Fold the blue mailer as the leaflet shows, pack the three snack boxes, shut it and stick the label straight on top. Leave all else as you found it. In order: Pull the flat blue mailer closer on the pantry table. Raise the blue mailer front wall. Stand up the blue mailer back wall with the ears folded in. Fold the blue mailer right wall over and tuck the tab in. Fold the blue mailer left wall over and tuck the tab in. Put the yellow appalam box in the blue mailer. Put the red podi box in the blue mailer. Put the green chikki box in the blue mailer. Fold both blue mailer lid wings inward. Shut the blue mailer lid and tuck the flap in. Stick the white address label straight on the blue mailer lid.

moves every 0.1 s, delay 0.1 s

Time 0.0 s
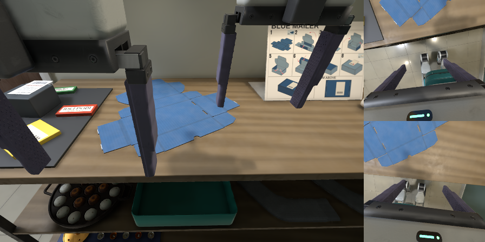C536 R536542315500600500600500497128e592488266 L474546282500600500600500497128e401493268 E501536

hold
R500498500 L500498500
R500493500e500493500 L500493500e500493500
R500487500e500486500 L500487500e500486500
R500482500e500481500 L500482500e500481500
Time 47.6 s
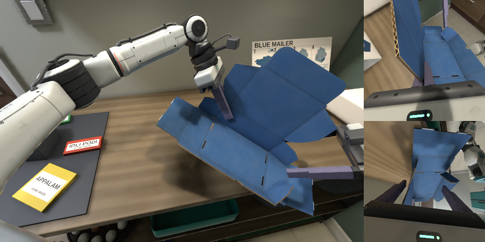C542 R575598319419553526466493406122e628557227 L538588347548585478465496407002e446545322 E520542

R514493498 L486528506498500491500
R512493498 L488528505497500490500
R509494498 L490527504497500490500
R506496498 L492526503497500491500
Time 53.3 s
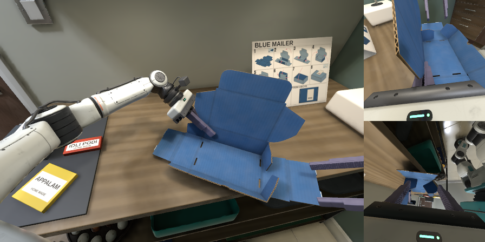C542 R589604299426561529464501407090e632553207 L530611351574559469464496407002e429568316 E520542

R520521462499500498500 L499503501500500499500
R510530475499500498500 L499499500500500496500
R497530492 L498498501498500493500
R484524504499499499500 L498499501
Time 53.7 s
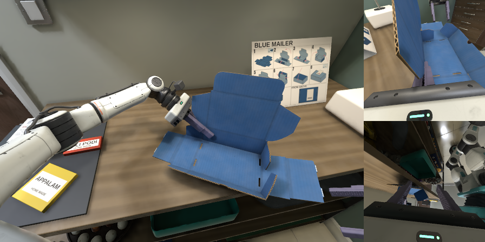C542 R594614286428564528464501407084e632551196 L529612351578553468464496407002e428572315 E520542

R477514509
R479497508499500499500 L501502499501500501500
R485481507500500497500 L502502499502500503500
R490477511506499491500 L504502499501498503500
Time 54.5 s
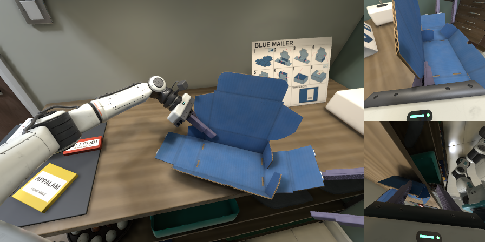C542 R583608296442573537470523408084e633550197 L531612351577557472469496405002e428571315 E520542

R493497513511502486500 L507501501501493500500
R491497514509505483500e501496505 L509501501501492500500
R489495515508508480500e501495516 L509501500501491500500
R489494517506509479500e500502530 L509500500500491500500
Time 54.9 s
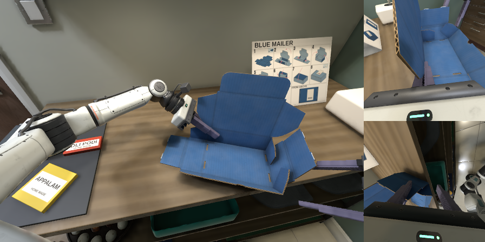C542 R579606302464578551473544414084e633548197 L534613351580557481479496402002e425572314 E520542

R492496520500511481500e498505548 L508500500500492500500
R495497523495510484500 L508500500501494500500
R497497526492506489500 L505501500501496500500
R497497526490501494500 L504500499
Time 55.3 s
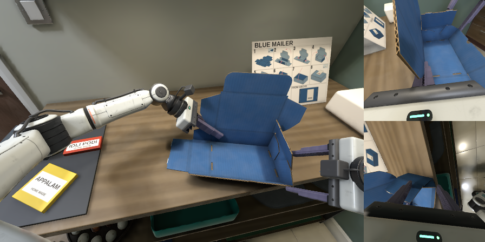C542 R576604311493585553474550417084e632549216 L537613351581557488488496401002e423572313 E520542

R496499524490498495500 L505500499500498500500
R492501520489495494500
R484504513487489491500
R481507508484485492500 L502500498500500500500
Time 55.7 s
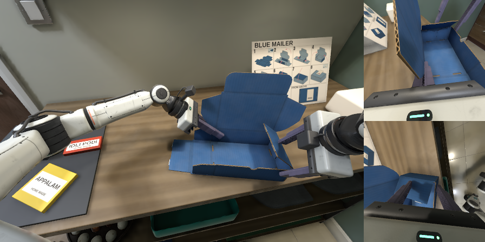C542 R573603320501593536486536408084e623546241 L538613351581557491491497400002e422572313 E520542

R485509505479486497500
R491508503480491501500
R495505501489496501500
hold
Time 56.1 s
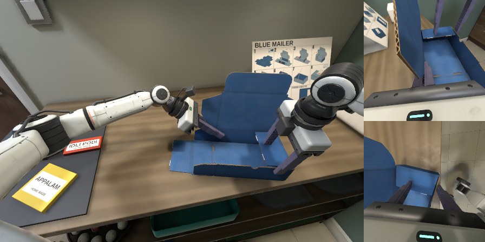C542 R569606322501599513500513401084e615545253 L538613351581557491492496400002e422572313 E520542

R500502499499499501500
hold
hold
R501500498488501500500
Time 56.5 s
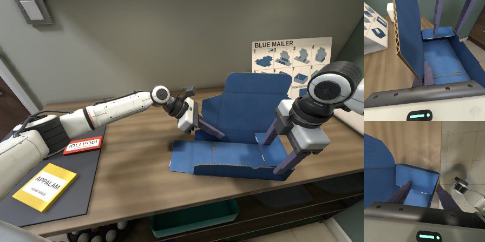C542 R568606322501599512501512401084e614545254 L538613351581557491492496400002e422572313 E520542

R501498496476501500500
R500497498476502501500
R501498501481503501500
R503501510487504500500
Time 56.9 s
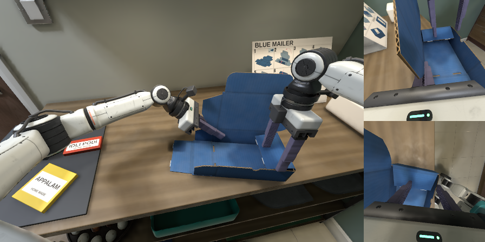C542 R569605321500598482498482402084e603543264 L538613350581557491491496400002e422572313 E520542

R504505520492505500500
R504509523499506499500
R505516516509504497500e507500496
R507521509518502494500e533504482 Le500497501
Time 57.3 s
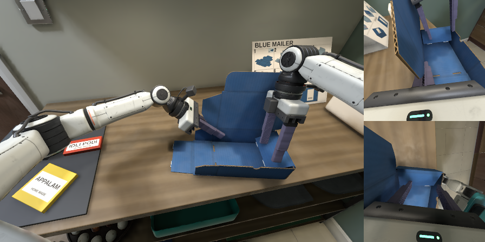C542 R569607328498597475491474404084e589543273 L538613351582557492493496400002e422572313 E520542

R506524504518501493500e534509479
R504527503515501492500e522510485
R508522500509500493500e513507491 L497500499
R515510498503500495500e509502493 L492500501
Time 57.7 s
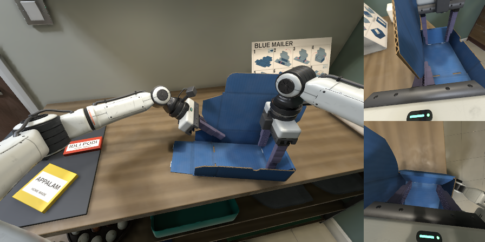C542 R571617330509600498489499401084e600546266 L538613350582557491492496400002e422572313 E520542

R519502498501501497500 L490500501
R523502498499502497500 L487500502
R525506497 L486500503
R524511496 L485500505
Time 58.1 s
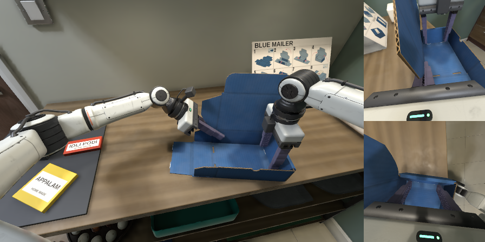C542 R573617330510600501493501400084e603546264 L538613350582557492492496400002e421572313 E520542

R523514496
R519512497499505495504
R510498500507501496500 L494500503
R504481502519496498511 L500500502
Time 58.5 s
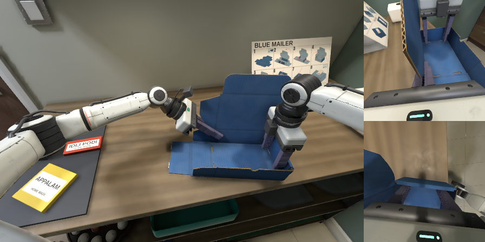C542 R576620330511599502494503400084e604547263 L537612350582556492492496400003e420572312 E520542

R500469505526495500500 L502503499
R500471504527497500500 L500500499
R505481503520506500500e520497475 L497501500
R511491500509517500500e504496495 L495501500
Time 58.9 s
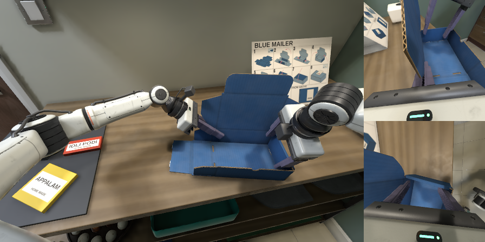C542 R576608332511591540495541409095e618545248 L537613351582557491492496400002e421572313 E520542

R512501499501517499500 L495502500
R508507499
R506512499 L496500501
R506517499
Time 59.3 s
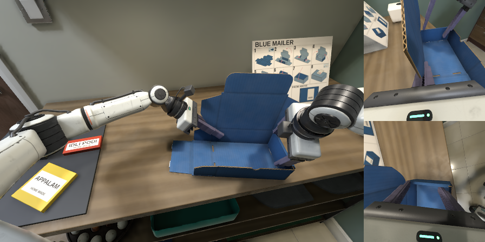C542 R578608332516591539482542411095e617544250 L537612351582557492493496400002e421572313 E520542

R503520499 L499500501
R500524499498499499500 L503501500
R498526498 L504501500
hold
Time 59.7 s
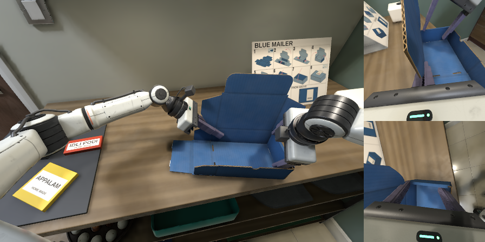C542 R578609333519588544482547414095e618546250 L538612352582557492493497400002e422572314 E520542

hold
hold
hold
hold
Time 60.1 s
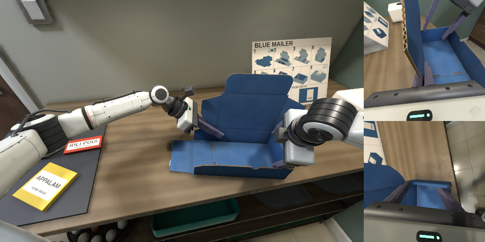C542 R578610333519587545482548414095e618546250 L538612352582557492493497400002e422572314 E520542

hold
hold
hold
R497509497
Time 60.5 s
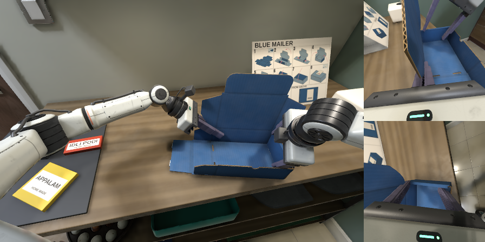C542 R578609333519587545482548414095e618546250 L538612352582557492493497400002e422572314 E520542

R495495497491497502497 L504501499500502500500
R495482497488496503500e494483509
R498472498486497505492
R500477498484497506500
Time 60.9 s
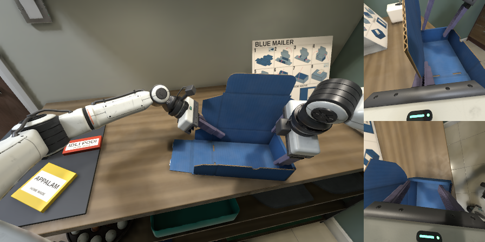C542 R577602331514594532483534408087e615541252 L538612350582557491491497400002e422572313 E520542

R501487497483495505489
R503494497487488502500
R504497497491479498494
R504500497495472496500
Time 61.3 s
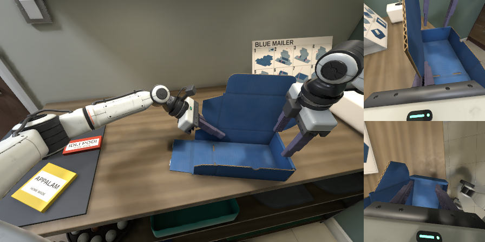C542 R577599330508599515495516401070e612538256 L538612350582557491491497400002e422572313 E520542

R503500498498468496495
R503501497498466496500e504497496
R502501497499466496495
R501501497499466497500
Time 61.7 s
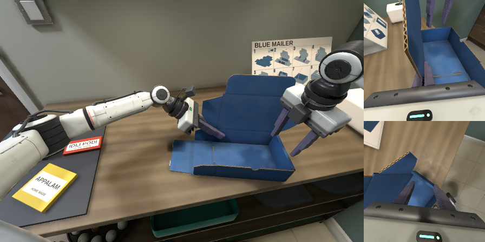C542 R579599329507599514544510411060e612539255 L538613350582557491491497400002e422572313 E520542

R502501497499466497495
R502500497499466496500
R501500497499466496493
R501501497499467497500e504498495
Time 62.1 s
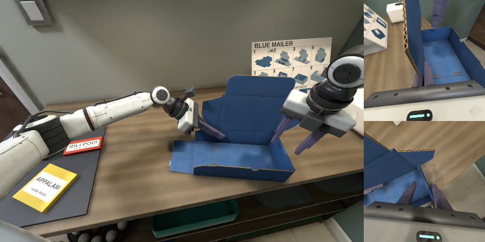C542 R579600328504599516583506444048e615539253 L538613350582557491491497400002e422572313 E520542

R501502497499468497487
R502506498499473497500
R502514499499480498494
R502523502499490499500
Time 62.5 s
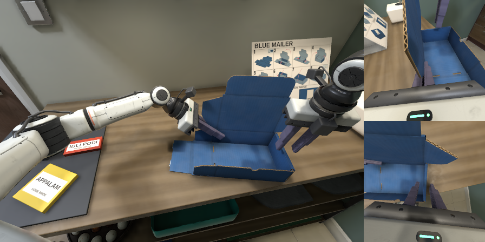C542 R580602327501599515599501485029e616539251 L538613350582557491491497400002e422572313 E520542

R501529504500497500497
R499527504
R500521503500500500474
R500511502
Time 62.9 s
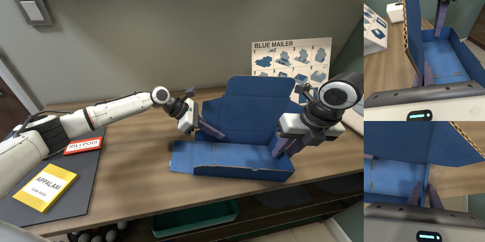C542 R580613328500599515600501491016e616545252 L538613350582557491491497400002e422572313 E520542

R498506501
hold
hold
hold
L501501500500500500527
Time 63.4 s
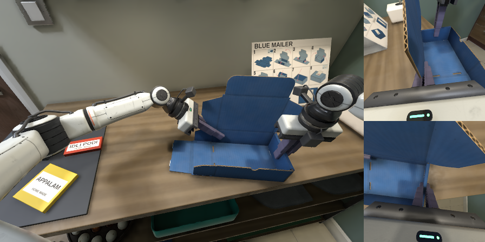C542 R581614329501599515600500491008e615546253 L538613351582557491491497400002e422572313 E520542

hold
hold
hold
hold
hold
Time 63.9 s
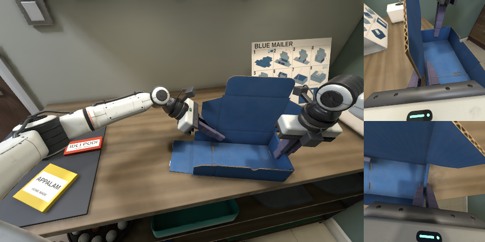C542 R581614329501599515600500491008e615546253 L538613351582557491491497400027e422572313 E520542

hold
hold
hold
R499506499
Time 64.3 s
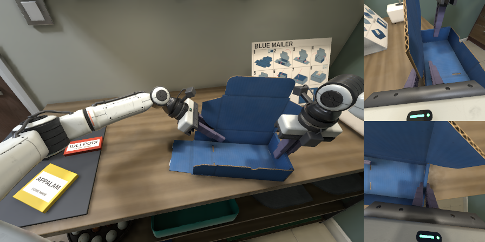C542 R580614329501599516600500491008e615546253 L538613351582557491491497400029e422572313 E520542

R498505498499501500500 L496497502500501501540
R496503498499503500500 L489491504500503501540
R494502497499505501500 L479487505500505500540
R492500497500506501500 L469488503500508500540
R492500497500506501500e498497503 L464493500501512500540
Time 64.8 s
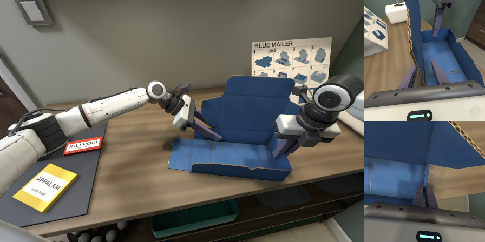C542 R579614328502599516599500487008e615546253 L533610351581557488487497401059e420571313 E520542

R494500498500506500500 L465499497501514499540
R495500499500504500500 L468505495500515498540
R497500499500503501500 L472510494500516498540
L478512494500514498500
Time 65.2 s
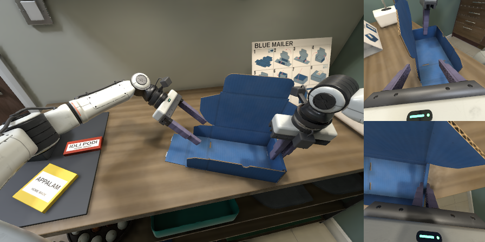C542 R576613327503599515598501479008e614545253 L516609350577556470465499406119e417570312 E520542

R499500500499501500500 L483512495500511499500
L489509497501507500500
L496505499501503500500
hold
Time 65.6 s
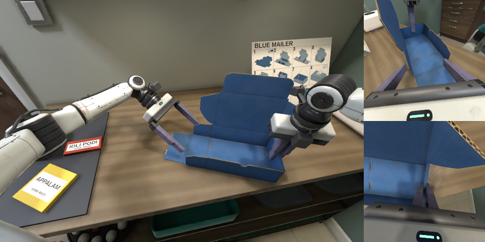C542 R576613327503599515597500477008e614545254 L510613348574554460452500412126e420571313 E520542

hold
L500500501
hold
hold
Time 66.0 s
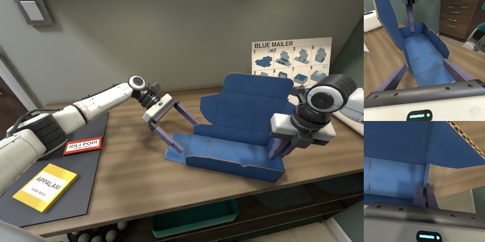C542 R576613327503599515597500477008e614545254 L510614348573555459451500413126e420571313 E520542

R500500500 L497500489500502500500e491498499
L494500477500504501500
L494500472500504501500
L498500473500501500500
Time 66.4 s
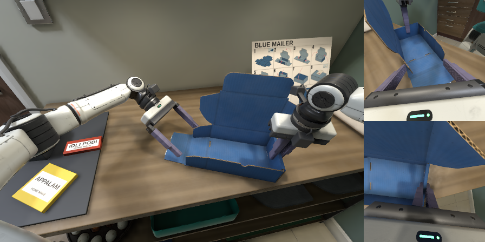C542 R576613327503599515598500479008e614545254 L508613341571555457448500415127e414571311 E520542

R500500501501501500500 L509501481499488499500
R500500501 L520501490499477498482
L519499499499480498500
L514498506499488498460
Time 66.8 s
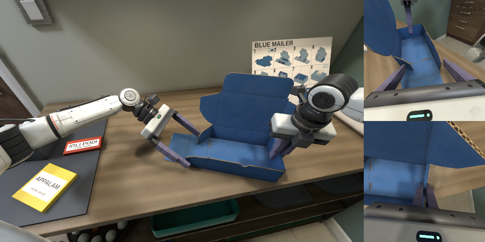C542 R576613327503599515598500478008e614545254 L513613335580554473468500405126e404572305 E520542

L509500513500493499460
L506500516500496500460e506498505
L503500512500498500472
L501500505
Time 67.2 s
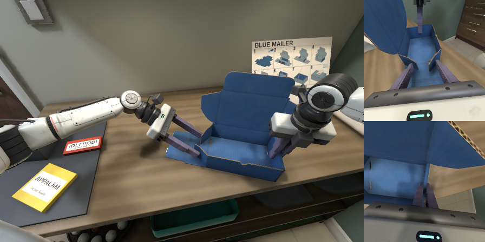C542 R576613328503599515597500477008e614545254 L517613341582553481478500402067e404572305 E520542

hold
hold
L501500500
L509499498501498500504
